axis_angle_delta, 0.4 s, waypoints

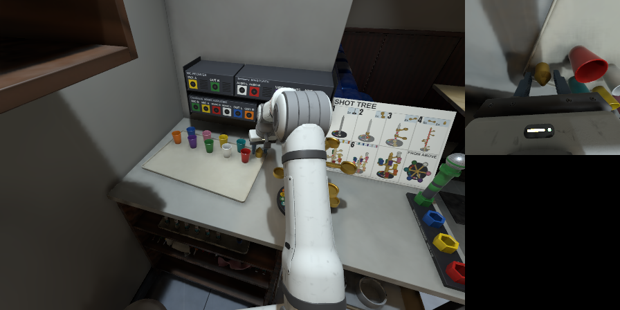R 740 -62 35, 24 1 -97, -2 100 0, 44. Base. Head -6 39. Camera 9 141 621, 77 -8 -63, -11 -99 0

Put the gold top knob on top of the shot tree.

position: -0.1 0.0 -0.4; gripper: 2.4
base: 0.0 0.0 0.0
